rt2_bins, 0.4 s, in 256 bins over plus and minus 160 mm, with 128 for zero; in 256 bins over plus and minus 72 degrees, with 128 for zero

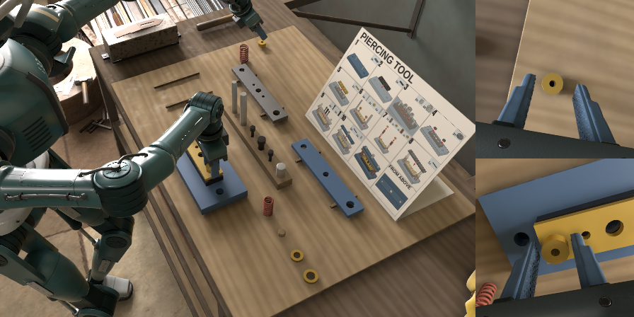R 485 30 87, 1 0 -100, -47 88 0, 35. L 590 626 74, 43 25 -87, 51 -86 0, 42. Base. Camera 605 -768 1065, -4 65 -76, 100 6 -1

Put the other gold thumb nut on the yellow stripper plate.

0 128 128 128 128 128 131 255 128 128 128 128 128 128 158 128 128 128
